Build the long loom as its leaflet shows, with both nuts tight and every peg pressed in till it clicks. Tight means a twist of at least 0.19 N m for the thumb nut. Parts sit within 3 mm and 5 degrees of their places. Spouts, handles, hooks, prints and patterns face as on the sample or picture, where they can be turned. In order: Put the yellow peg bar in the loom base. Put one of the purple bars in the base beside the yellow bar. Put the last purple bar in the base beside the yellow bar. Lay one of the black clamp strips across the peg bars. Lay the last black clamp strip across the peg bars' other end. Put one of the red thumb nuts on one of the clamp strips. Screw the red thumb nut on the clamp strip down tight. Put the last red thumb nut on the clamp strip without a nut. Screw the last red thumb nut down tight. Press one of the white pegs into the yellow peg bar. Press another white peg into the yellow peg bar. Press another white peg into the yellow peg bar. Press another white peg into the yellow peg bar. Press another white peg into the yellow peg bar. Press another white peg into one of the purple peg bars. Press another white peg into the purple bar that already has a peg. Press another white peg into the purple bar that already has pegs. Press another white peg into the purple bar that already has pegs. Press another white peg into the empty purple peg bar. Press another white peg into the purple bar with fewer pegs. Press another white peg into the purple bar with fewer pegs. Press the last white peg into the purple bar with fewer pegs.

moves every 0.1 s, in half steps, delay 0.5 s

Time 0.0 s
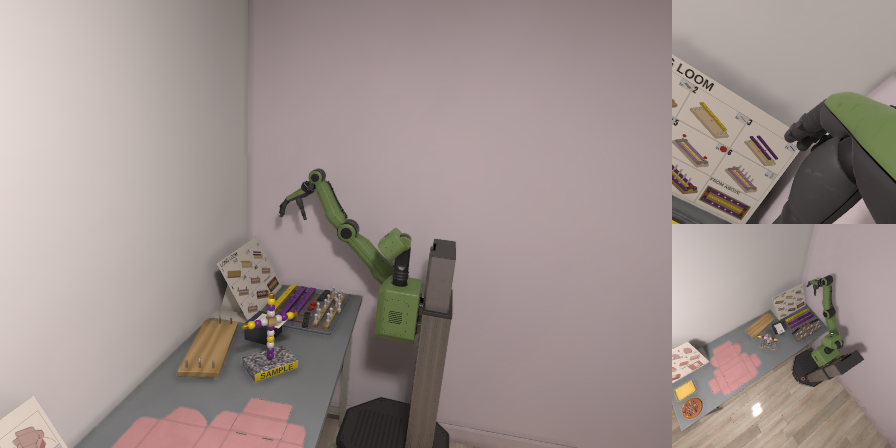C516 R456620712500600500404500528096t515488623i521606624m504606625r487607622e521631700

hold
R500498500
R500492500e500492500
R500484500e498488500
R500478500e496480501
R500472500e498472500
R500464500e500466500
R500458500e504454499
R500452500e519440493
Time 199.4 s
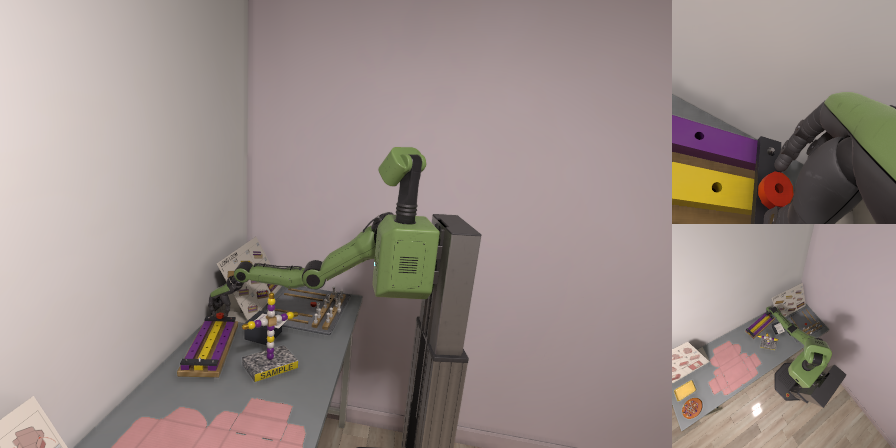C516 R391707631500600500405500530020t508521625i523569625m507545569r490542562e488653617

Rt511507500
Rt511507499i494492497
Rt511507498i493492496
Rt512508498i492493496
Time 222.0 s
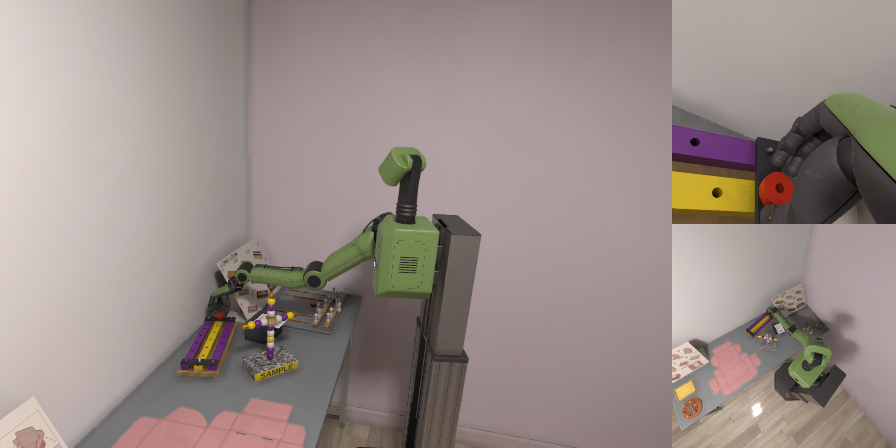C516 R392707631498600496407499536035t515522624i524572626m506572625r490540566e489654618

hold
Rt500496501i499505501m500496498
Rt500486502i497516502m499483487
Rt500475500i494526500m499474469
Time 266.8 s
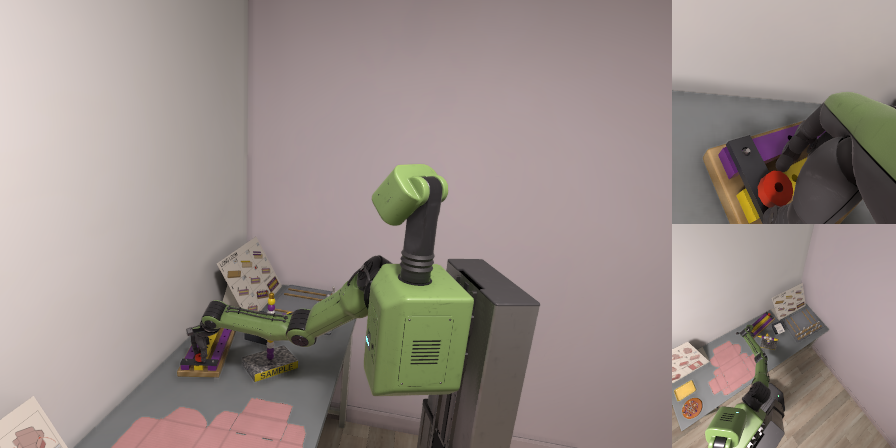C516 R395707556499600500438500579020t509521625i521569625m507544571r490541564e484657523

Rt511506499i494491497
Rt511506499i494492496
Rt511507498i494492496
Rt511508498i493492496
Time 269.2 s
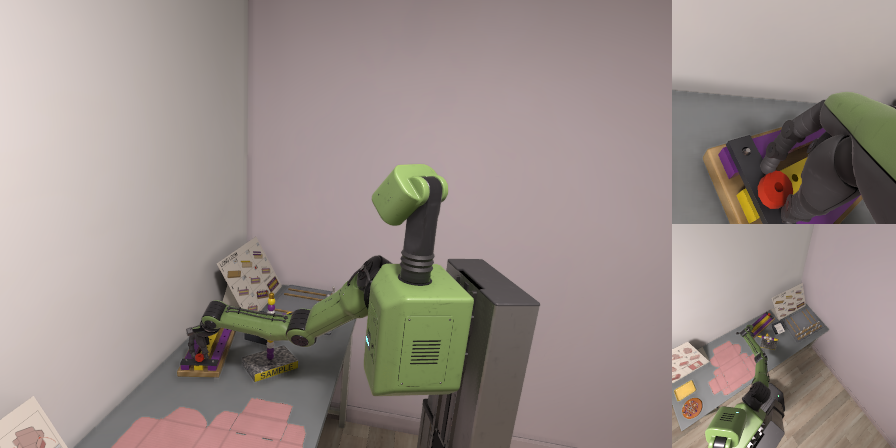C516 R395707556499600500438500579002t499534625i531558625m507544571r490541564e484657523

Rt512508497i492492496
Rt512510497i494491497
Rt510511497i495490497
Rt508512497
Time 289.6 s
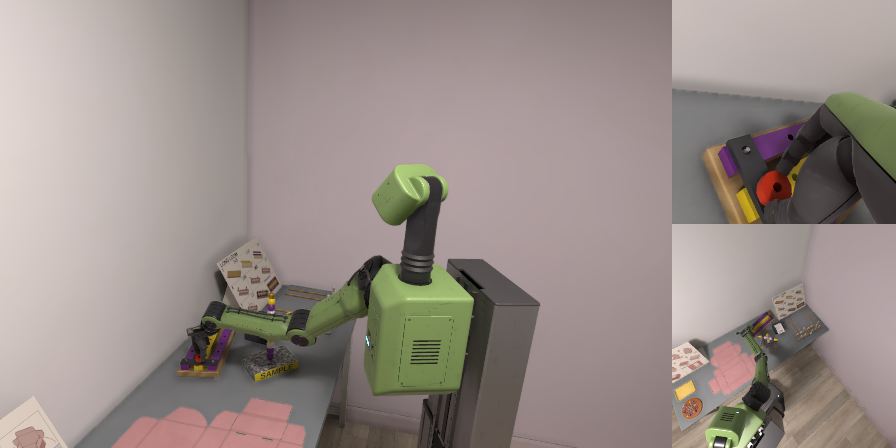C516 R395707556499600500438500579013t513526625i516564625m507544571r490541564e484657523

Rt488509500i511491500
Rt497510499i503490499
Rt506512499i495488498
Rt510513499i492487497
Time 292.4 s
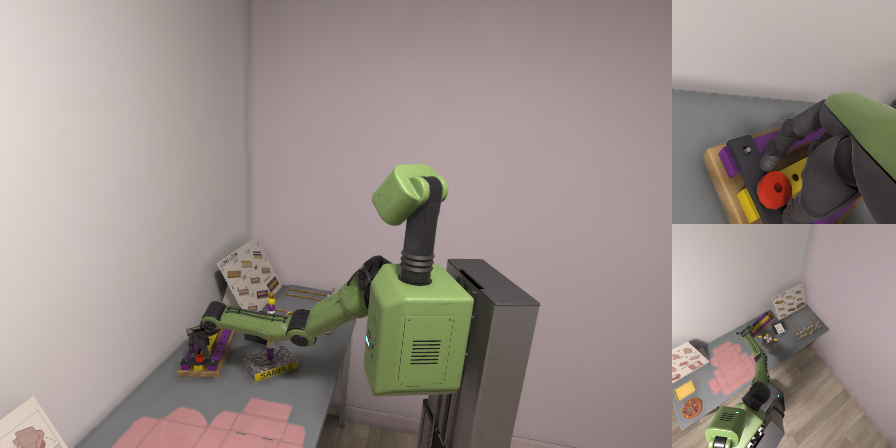C516 R395707556499600500438500579006t497531625i532560625m507544571r490541564e484657523

Rt512508497i493491496
R501500498t511509497i493491496
Rt511511497i494490497
hold
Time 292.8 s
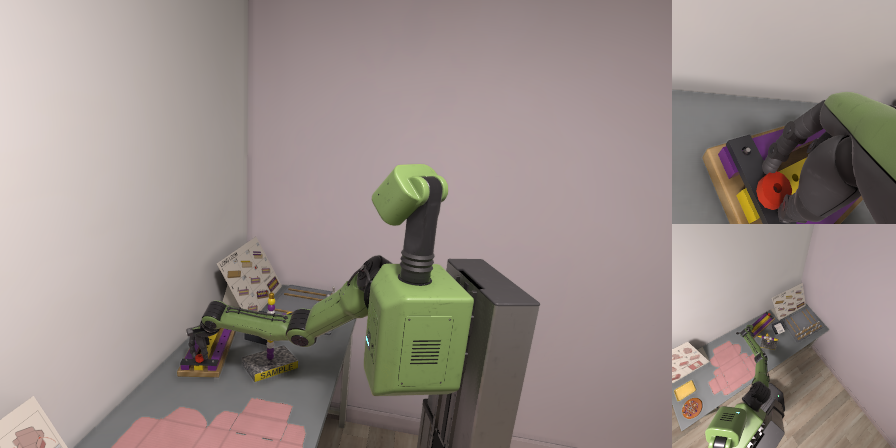C516 R395707556499600500438500579005t502531625i529560625m507544571r490541564e484657523

Rt503499500i496501500
Rt501496500i498503500
Rt501494500i499505500
Rt498496500i502504500
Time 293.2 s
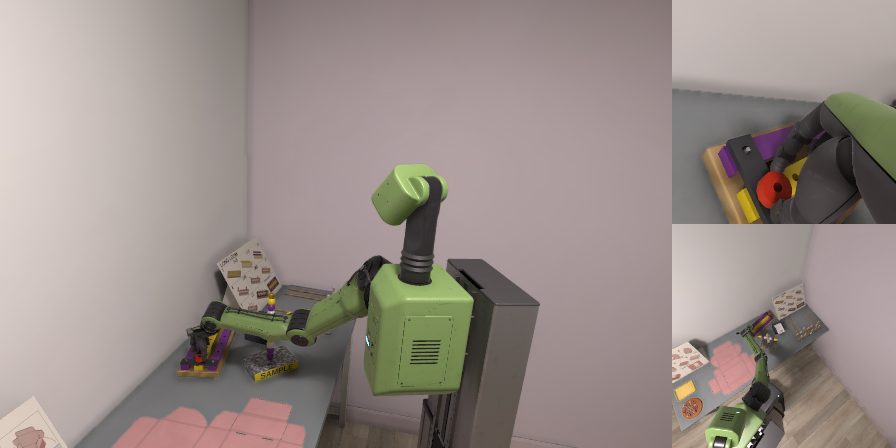C516 R395707556499600500438500579011t509528624i522564625m507544571r490541564e484657523

Rt492499500i508501500
Rt486504500i514496500
Rt484508500i515493500
Rt490509499i510492499
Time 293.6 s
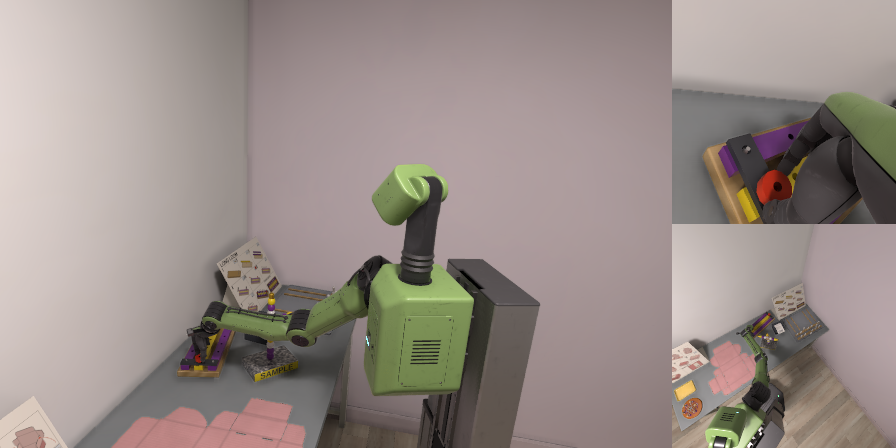C516 R395707556499600500438500579015t514525625i515566625m507544571r490541564e484657523

Rt499510499i502491498
Rt507512499i495488497
Rt510512499i492487497
Rt510506500i494491498
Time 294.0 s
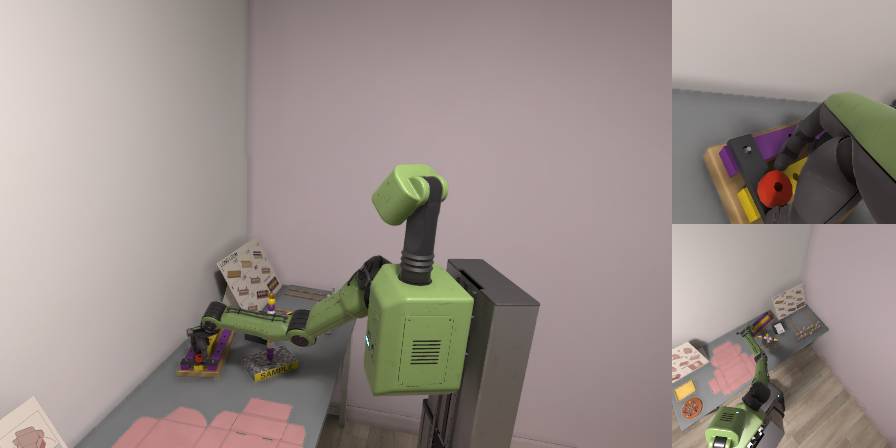C516 R395707556499600500438500579019t507522625i523569625m507544571r490541564e484657523

Rt510505500i494492498
Rt511505499i494493496
Rt511506498i493493496
Rt512507498i493492496
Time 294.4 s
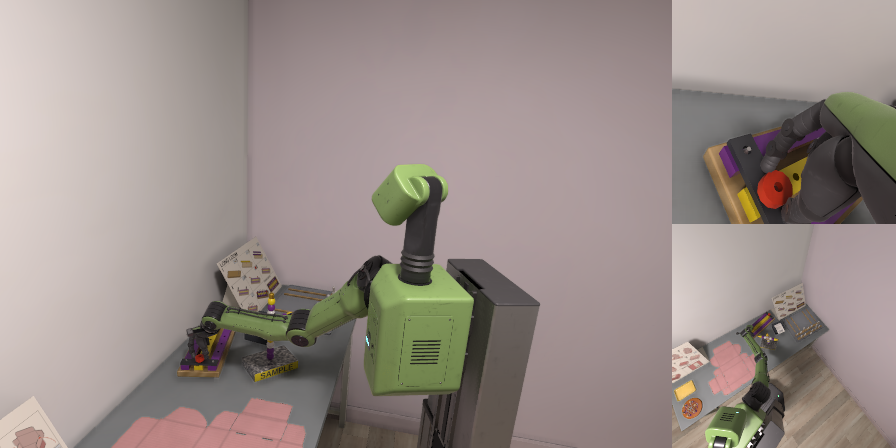C516 R395707556499600500438500579003t499534624i531558624m507544571r490541564e484657523

Rt512508497i493492496
Rt511509497i493491496
Rt510511497i494490497
Rt509512497
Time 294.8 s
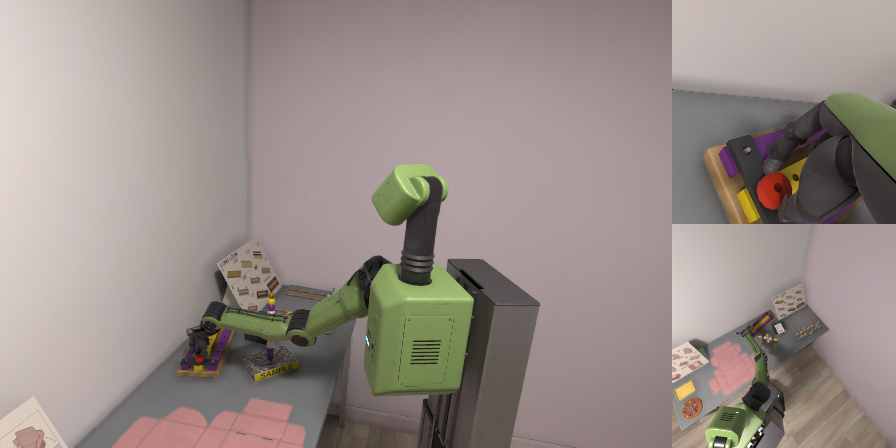C516 R395707556499600500438500579005t502532625i528559625m507544571r490541564e484657523

Rt502498500i497503500
Rt501495500i499505500
Rt499494500i500506500
Rt494497500i505503500
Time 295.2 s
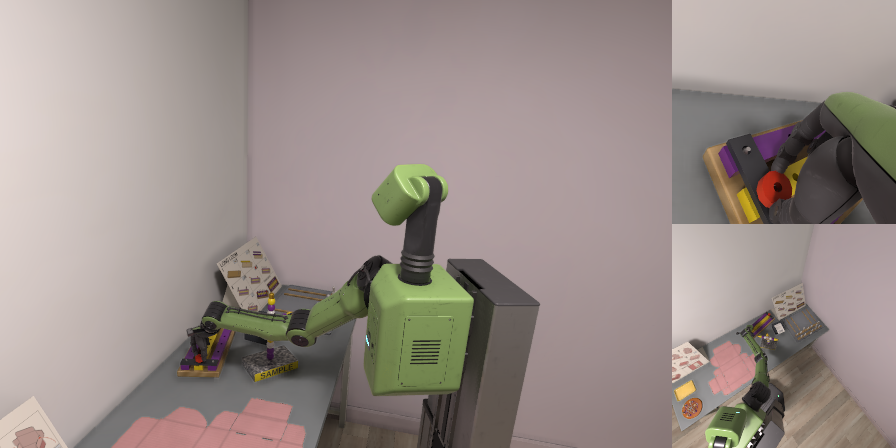C516 R395707556499600500438500579012t510527624i520564625m507544571r490541564e484657523

Rt488501500i512499500
Rt484506500i516494500
Rt486508500i513492500
Rt495510500i505491500
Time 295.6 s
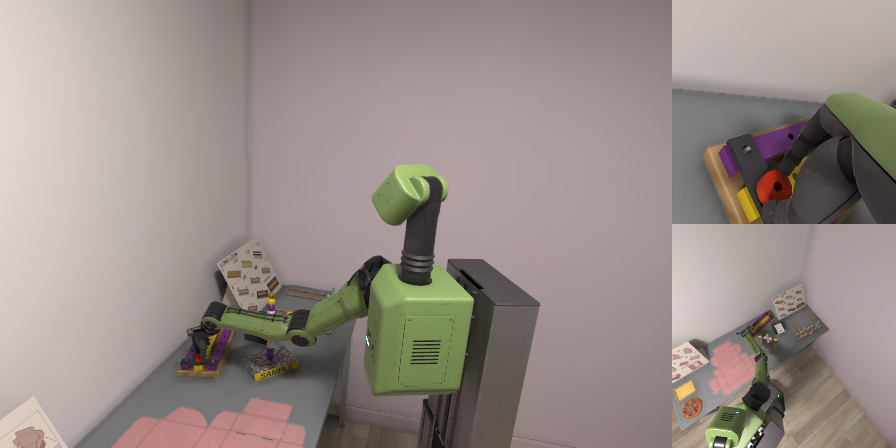C516 R395707556499600500438500579016t514524625i515567625m507544571r490541564e484657523

Rt504512499i497489498
Rt510514499i492487497
Rt511508500
Ri494492497
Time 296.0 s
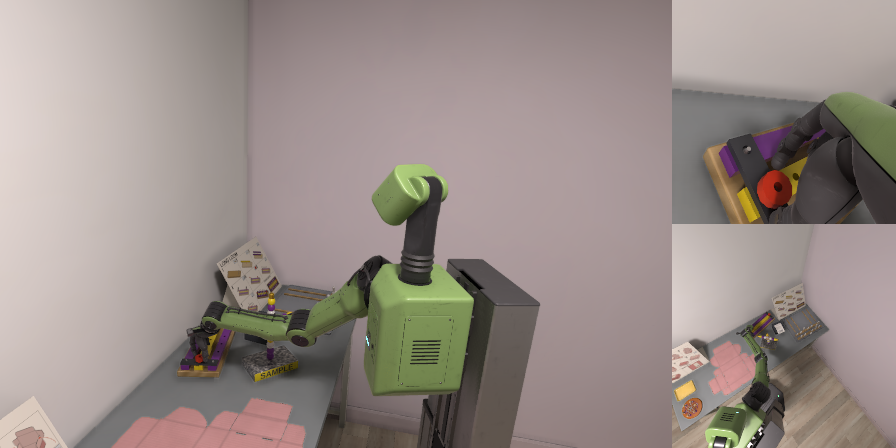C516 R395707556499600500438500579018t503523625i526568625m507544571r490541564e484657523

Rt510505499
Rt511506498i494492496
Rt512506498i493492496
Rt512507497i492492496
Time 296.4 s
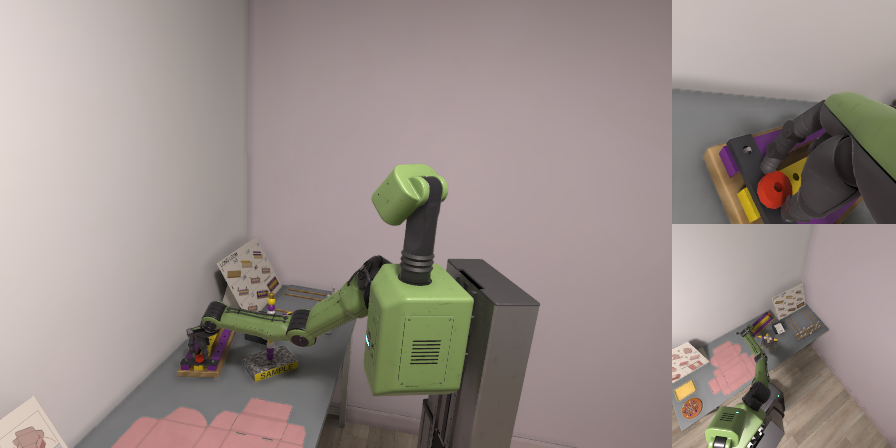C516 R395707556499600500438500579002t500534624i530558625m507544571r490541564e484657523

Rt513509497i493491496
Rt512511497i494490496
Rt510512497
Rt504499500i496501500
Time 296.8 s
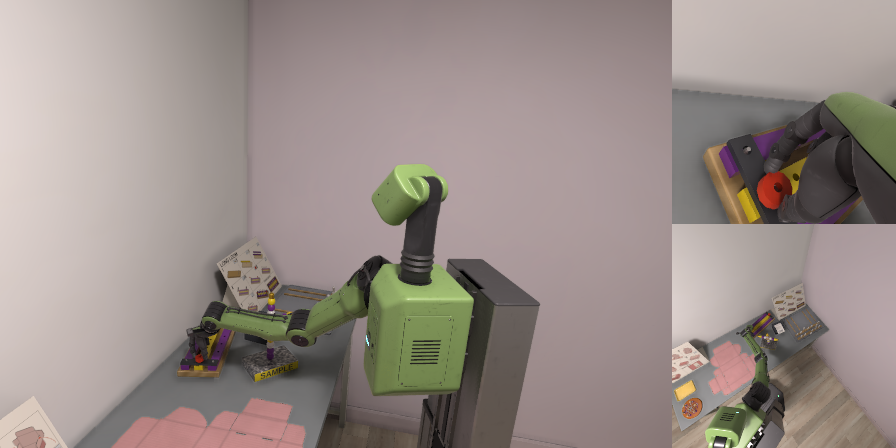C516 R395707556499600500438500579006t502531625i528560625m507544571r490541564e484657523

Rt502496500i499504500
Rt501495500i500505500
Rt497497500i503504500
Rt490500500i509501500
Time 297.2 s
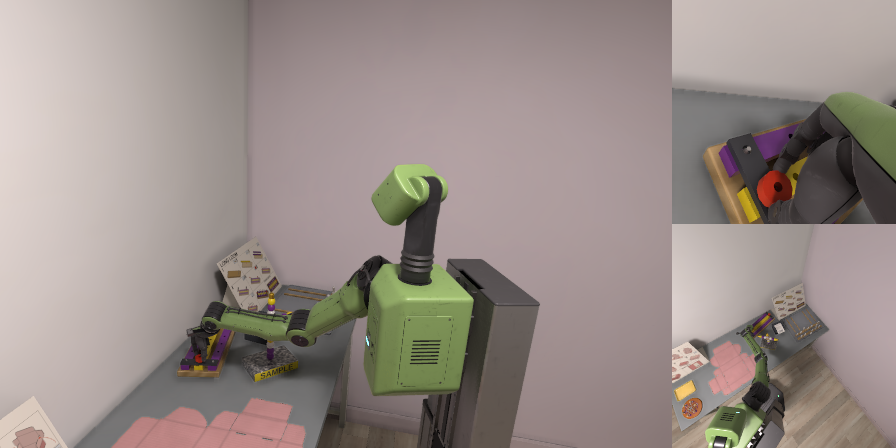C516 R395707556499600500438500579013t511526624i518564625m507544571r490541564e484657523

Rt485505500i514496500
Rt485508500i515492500
Rt491509500i508491500
Rt501511500i500490499
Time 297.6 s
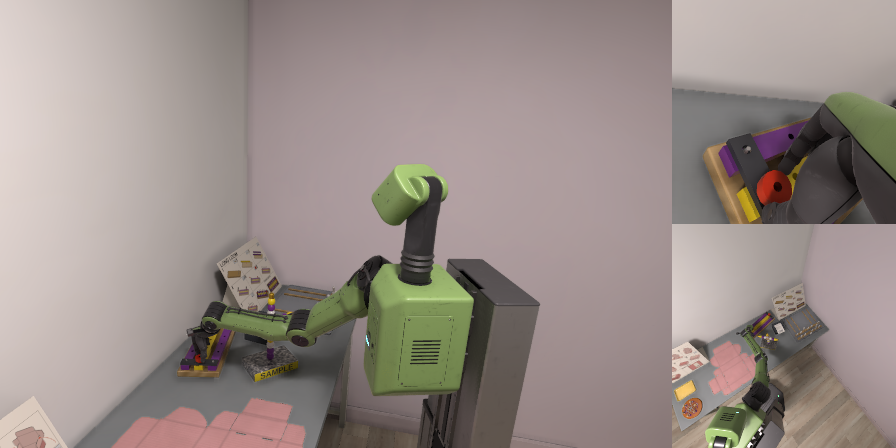C516 R395707556499600500438500579018t514523625i515568625m507544571r490541564e484657523

Rt509513499i494488497
Rt511512498i493488496
Rt511506499i494491497
Ri493491497
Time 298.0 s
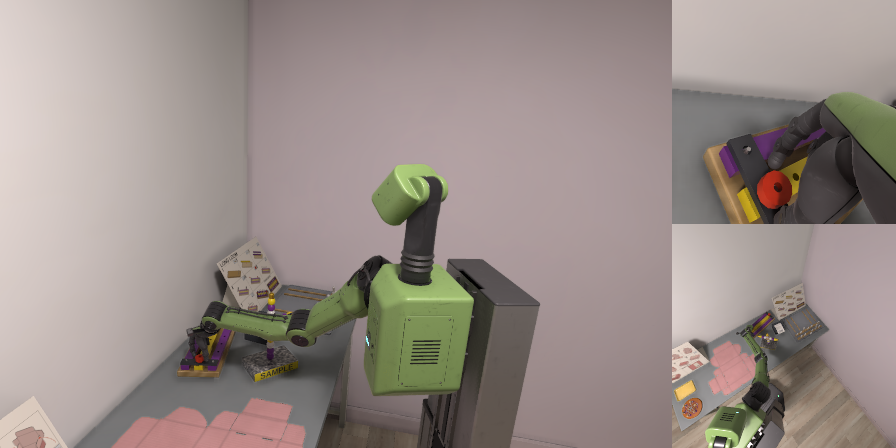C516 R395707556499600500438500579015t500525625i529566625m507544571r490541564e484657523

Rt511506499
Rt512506498i493492496
Rt512507498i492491496
Rt513509498i492491496
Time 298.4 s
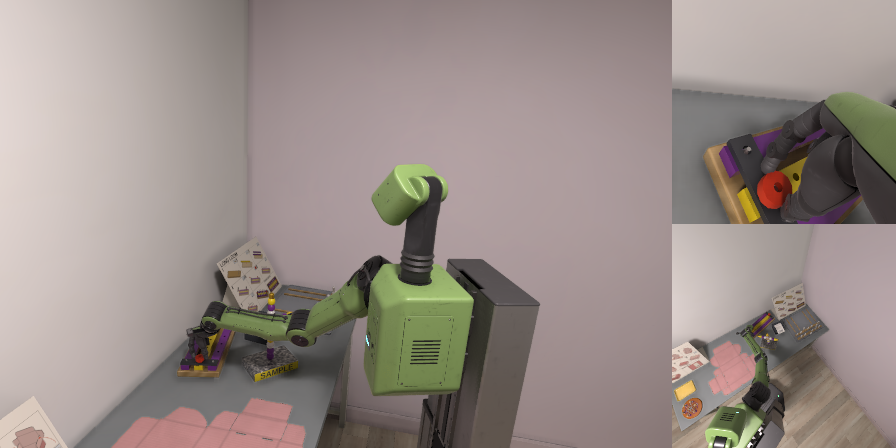C516 R395707556499600500438500579003t500534625i531559625m507544571r490541564e484657523

Rt512510497i493490496
Ri495489496
Rt508512496
Rt502497500i498502500
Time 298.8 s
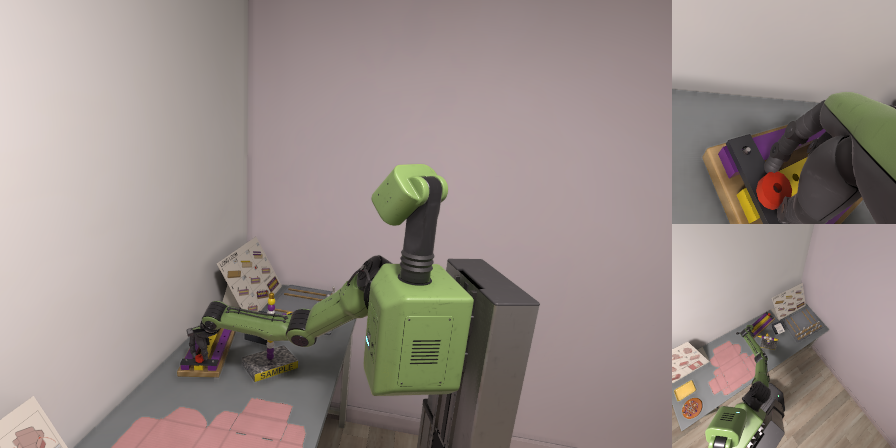C516 R395707556499600500438500579007t503530624i527561625m507544571r490541564e484657523

Rt501494500i499505500
Rt499495500i501505500
Rt494497500i507503500
R500500500t487503500i513498500
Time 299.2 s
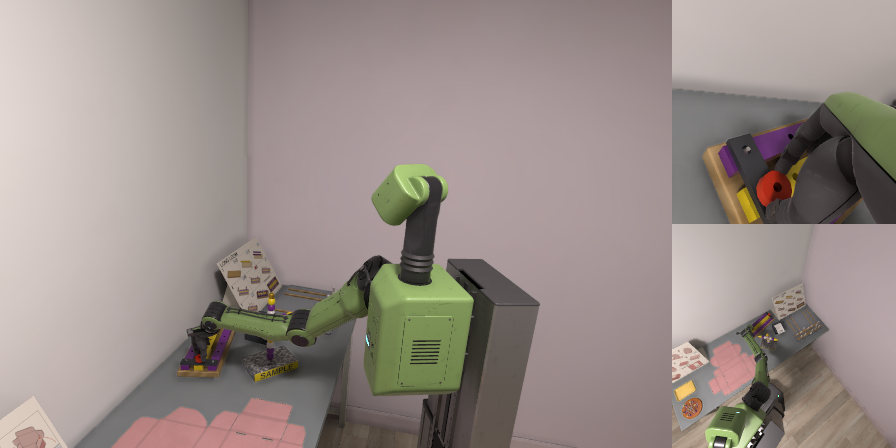C516 R395707556499600500438500579013t512527625i517565625m507544571r490541564e484657523

Rt484507500i516493500
Rt488509500i511491500
Rt497510500i503491499
Rt506512500i496489498
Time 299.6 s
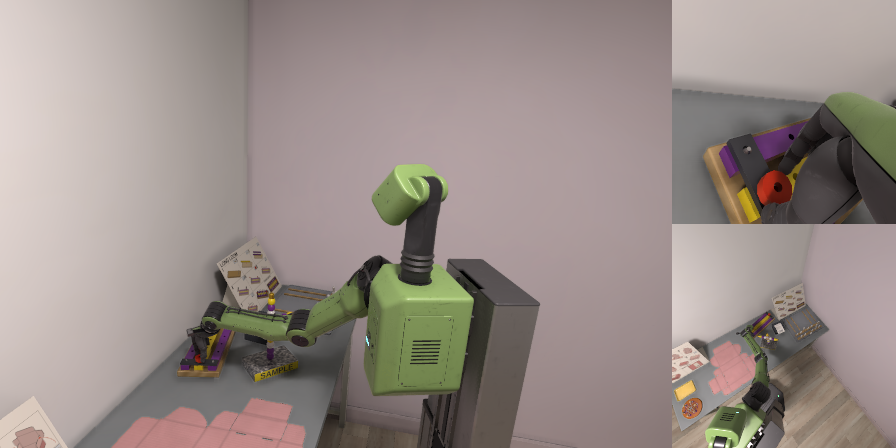C516 R395707556499600500438500579019t514522624i515569625m507544571r490541564e484657523

Rt510513499i492487497
Rt510507500i493491498
Rt510505499i494492497
Rt511505499i494492496
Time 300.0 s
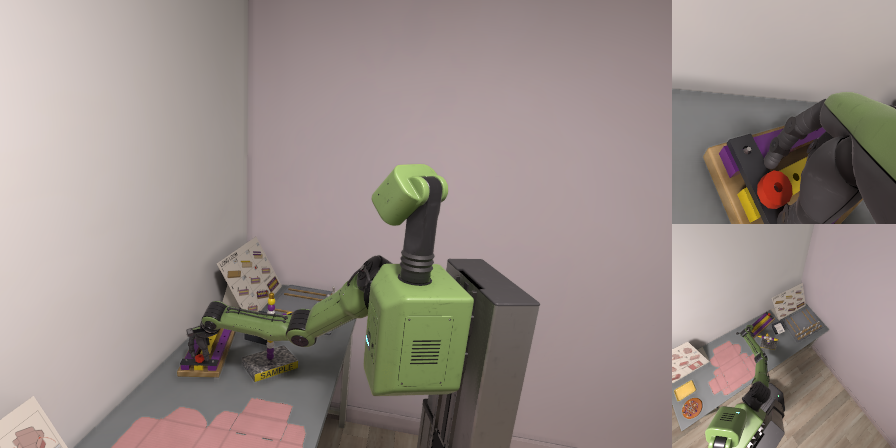C516 R395707556499600500438500579013t498526625i532564625m507544571r490541564e484657523

Rt512506498i494492496
Rt512507498i493493496
Rt513508497i493492496
Rt513508497i493492496
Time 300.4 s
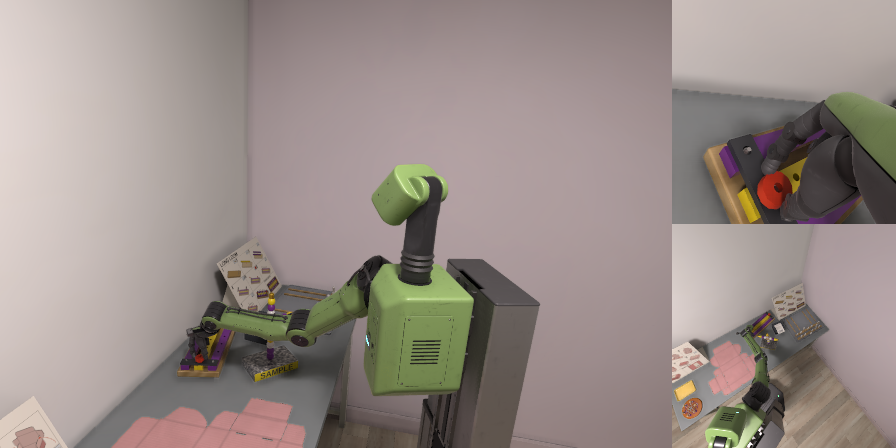C516 R395707556499600500438500579003t500534625i529558625m507544571r490541564e484657523

Rt514509498i494491497
Rt513510498
Rt509510498i498491497
Rt508502499i498498499
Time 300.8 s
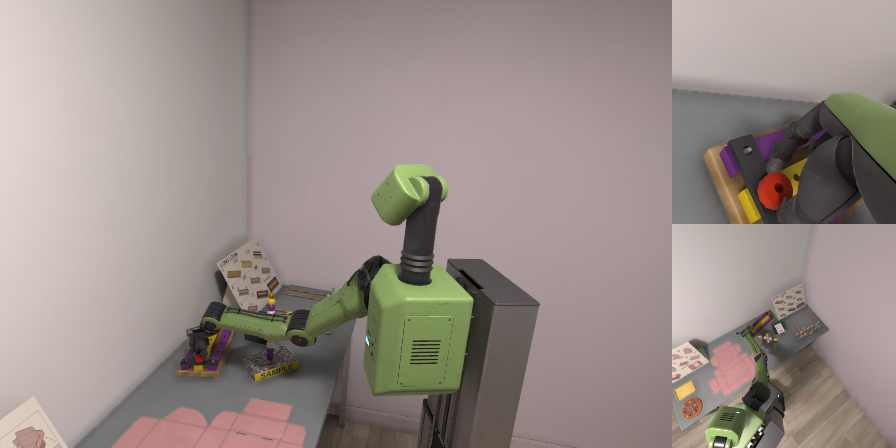C516 R394707556499600500438500579007t503530624i525561625m507544571r490541564e484657523

Rt507495500i497505500
Rt507493501i498506501
Ri498506500
Ri499503500
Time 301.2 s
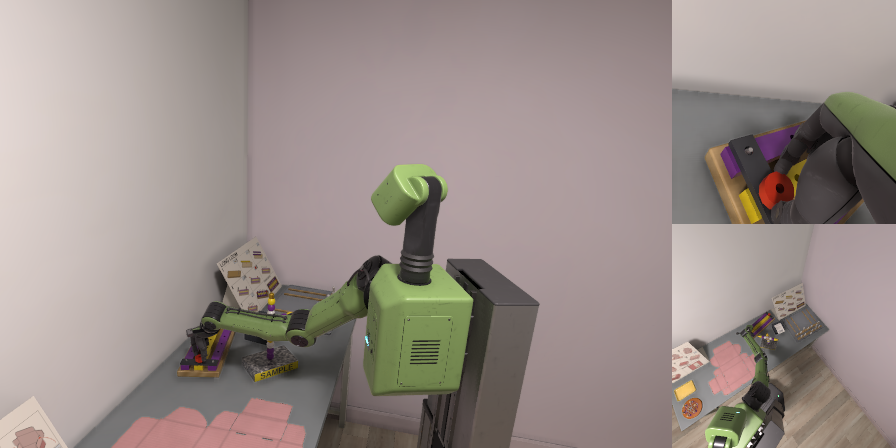C516 R394707556499600500438500578012t507527624i518564625m507544571r490541564e484657523

hold
hold
Rt500501500
Rt501502500i500501501m499500502r500499502
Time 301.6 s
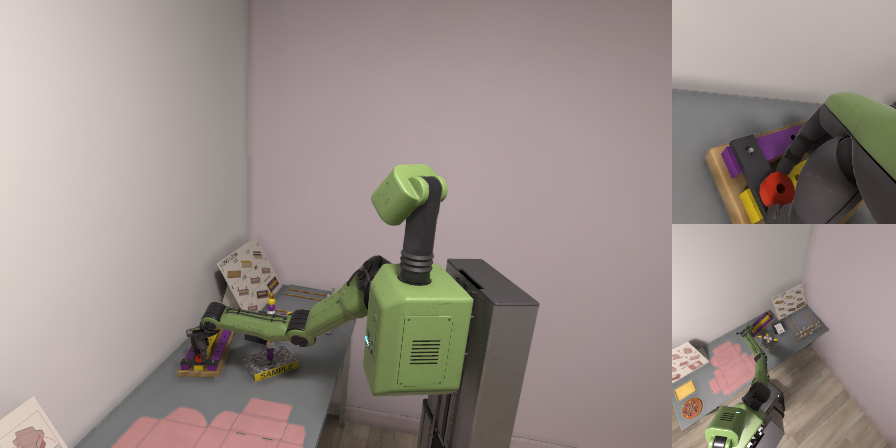C516 R394707556499600500438500578018t512523624i516567625m507544571r490541564e484657523

hold
Rt501500500i500502500
R500494500t500499500m500499501r500500501
R500488500m500499501
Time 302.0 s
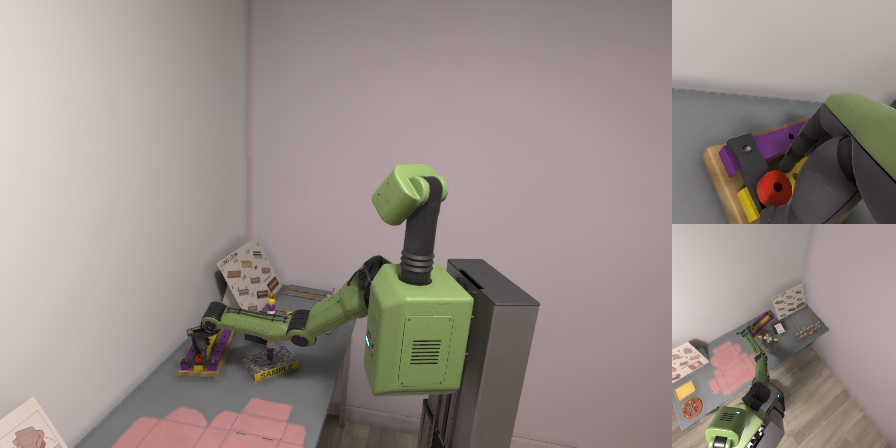C516 R395707556499600500438500579022t514520625i515570625m507544571r490541564e484657523

R500486500
R500488500500502500500
R500492500
hold
hold
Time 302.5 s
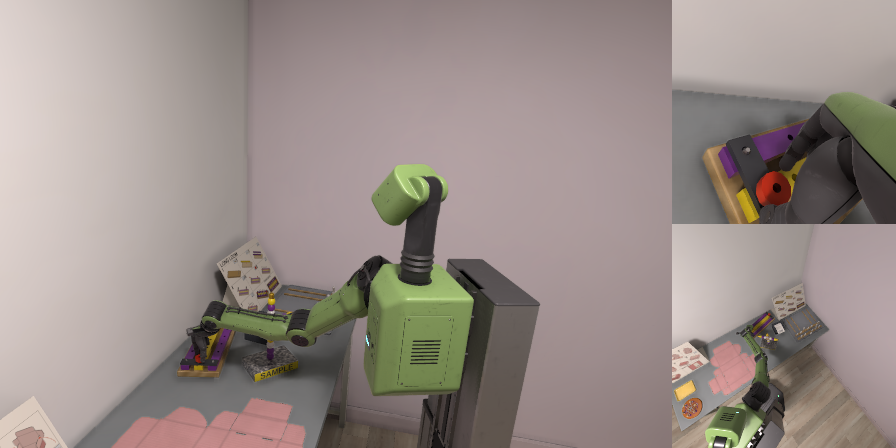C516 R395706556499600500438500579022t515521624i515572625m506544574r490540566e484657523

hold
Rt500496500i500505501m500500504
Rt500486502i501513502m499504522
Rt500475500i504522501m498527543
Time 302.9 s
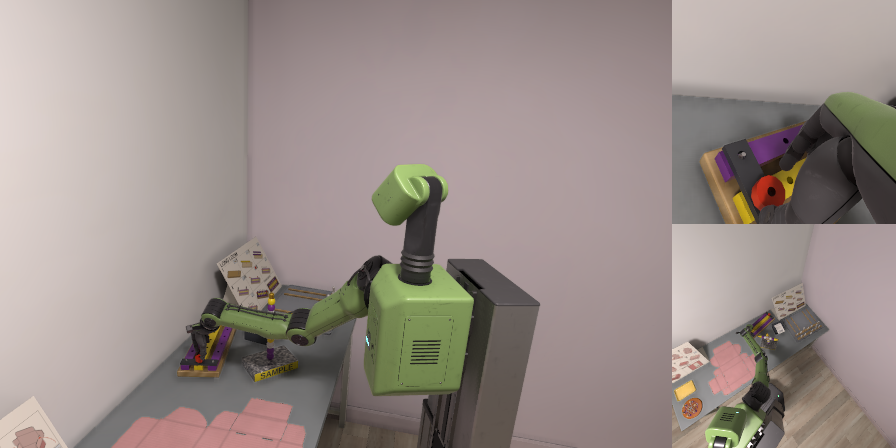C516 R395704556499600500439499579022t515521624i515573625m506543574r490540566e484657524

Rt500472498i506526498m499552545
Rt500480497i504518498m501553528
Ri505511498m502539509
Rm502519500
hold
Rt500503501i501496501m500496499
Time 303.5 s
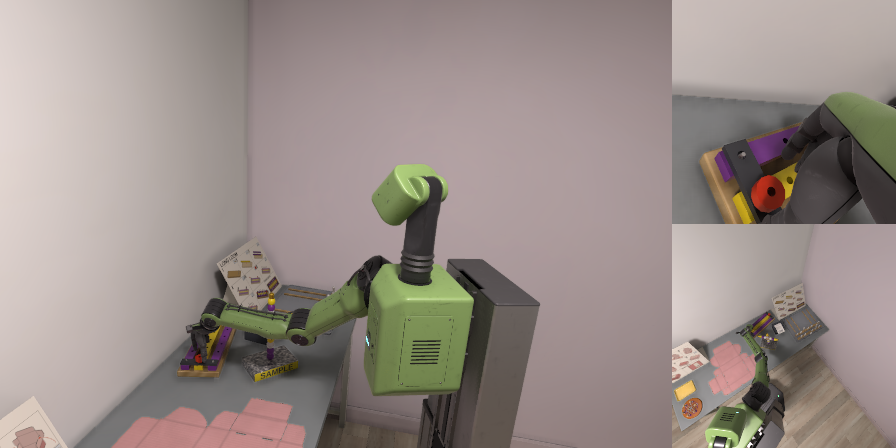C516 R395704556499600500439500579055t515503626i517590627m505555608r490540566e484657524

R501500498501496498500t500511501i500488501m500488500
R501498498504494495500i500489500m500487500
R501496498505490494500t500513500i500493499m500487500
R500496500508484493500t500511500i500492499m500488500
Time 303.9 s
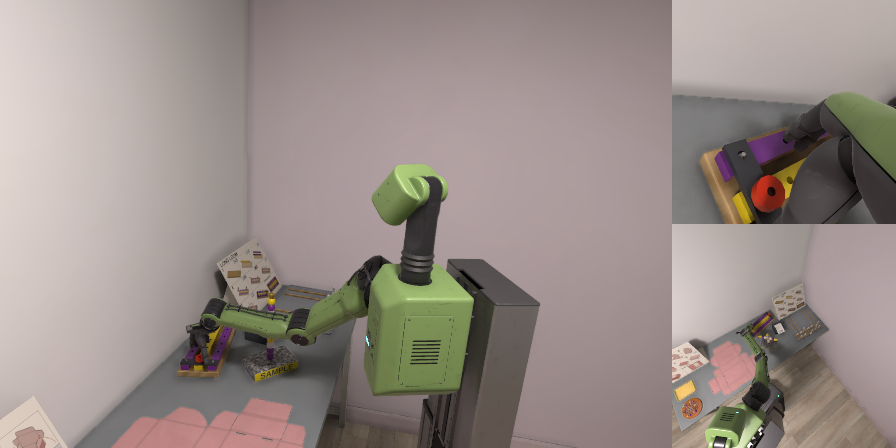C516 R395704556500600500439500579096t515488623i523605625m506605626r490540566e484657524

R501498498509480492500t500513500i500488500m500488500
R501498498510480490500t500513500i500488500m500488500
R501498498510480490500t500511500i500488500m500489500
R501498498510478490500t500509500i500495500m500495500
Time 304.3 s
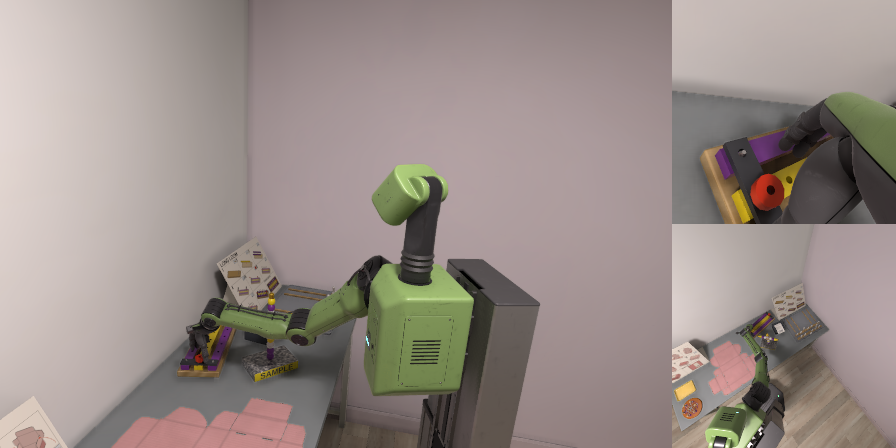C516 R395704556502600502436500577080t515498624i523593626m506594625r490540566e484657523

R501498498510478490500t500502500i500495500m500496500
R501500498510478490500t500502500i500497500
R500500497510478493500t500502500
R498502496510478493500t501511498i500494499m500494499r500500498
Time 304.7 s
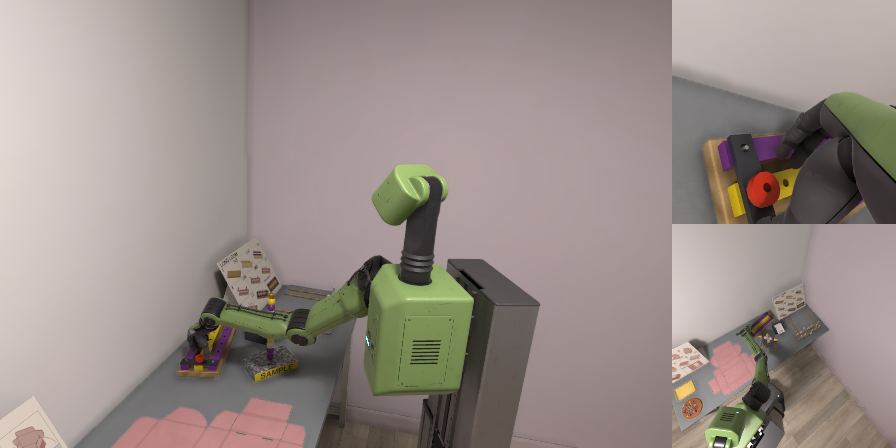C516 R395704556508599509426500567051t515513624i523581625m506579625r490540566e484657523

R496504495509480494500t500503500i500498500m500499500r500500499
R494504495508482496500t500499500i500501500m500501500r500500501
R494504495506486499500r500500501
R495506494504490501500
